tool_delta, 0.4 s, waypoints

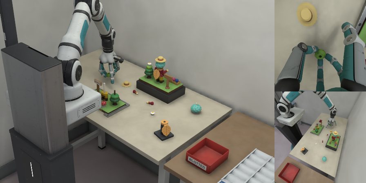R -150 1125 2080, 0 100 0, -100 0 3, 29, tips 0 -23 145, 91 -29 144, 13 18 146, -13 18 146, -90 -29 145. Base. Camera 1176, 1 51 86, 100 -2 0

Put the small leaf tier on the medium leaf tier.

R629473406500500476486t500507497i500500500m495495497r505493497l500500500 B500500500
